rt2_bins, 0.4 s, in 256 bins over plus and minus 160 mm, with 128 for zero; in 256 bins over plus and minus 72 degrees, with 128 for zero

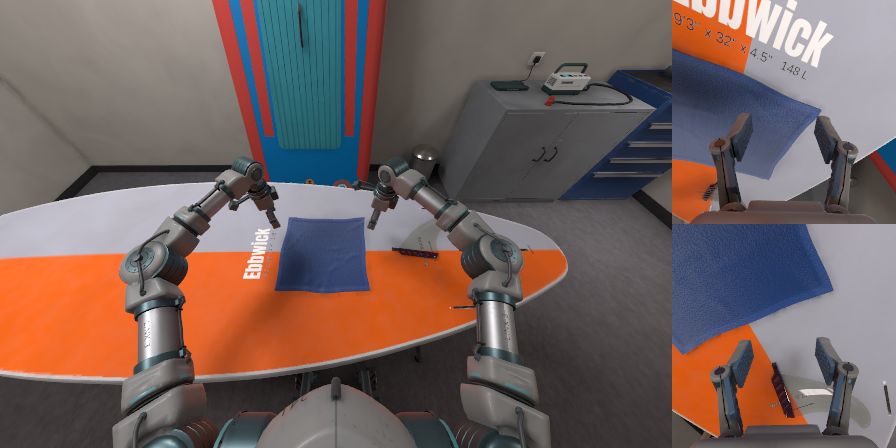R 638 -138 967, 4 11 -99, 93 -38 0, 70. L 642 224 969, 5 -11 -99, 93 37 1, 70. Base. Head 0 51. Camera 121 1 1588, 62 0 -78, 0 -100 0

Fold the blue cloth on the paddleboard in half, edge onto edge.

0 162 147 95 136 125 101 136 163 107 93 120 125 155 136 128 128 128 128 128
